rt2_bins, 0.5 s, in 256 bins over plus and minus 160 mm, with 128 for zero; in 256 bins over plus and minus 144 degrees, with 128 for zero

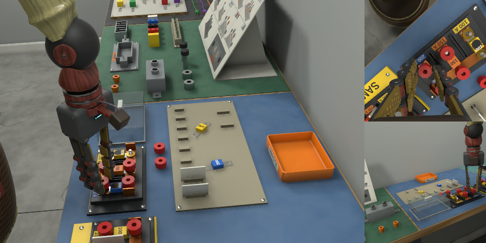R 432 28 59, 0 0 -100, 42 91 0, 31. Camera 696 -511 583, -15 81 -57, 99 15 -4

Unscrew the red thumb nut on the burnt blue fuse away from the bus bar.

0 128 128 128 128 128 84 196
